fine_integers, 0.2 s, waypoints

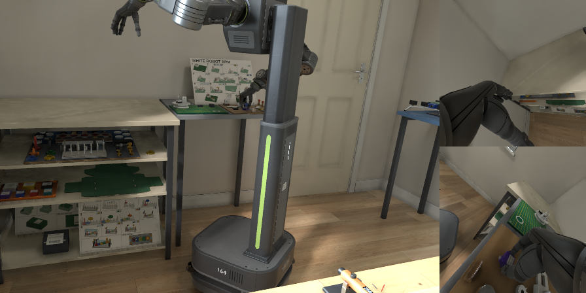R 242 -383 827, 1 1 -100, 69 72 1, 10, tips 13 23 105, 13 53 105, 6 37 55, -8 34 49, -18 34 44. L 379 402 1196, 0 0 -100, -100 0 0, 81, tips 13 10 103, 18 -89 104, 3 -90 105, -11 -90 102, -24 -88 86. Base. Camera -635 1472 1205, 46 -84 -29, -86 -50 6
24155,-38314,82718,11747,29051,200,978,1263,2296,10450,1267,5342,10540,562,3727,5476,-835,3352,4886,-1830,3440,4386,37918,40162,119551,22185,-22214,5,8060,1264,1037,10329,1773,-8906,10424,335,-8956,10524,-1055,-9011,10210,-2365,-8789,8573,0,0,0

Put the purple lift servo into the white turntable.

25174,-37808,86409,11796,29171,165,0,1380,3719,10076,1474,4071,10129,559,3727,5342,-837,3433,4827,-1799,3429,4386,37899,40165,119556,22177,-22206,6,8060,1264,1037,10329,1773,-8906,10425,335,-8956,10524,-1055,-9011,10210,-2364,-8789,8573,4,11,1
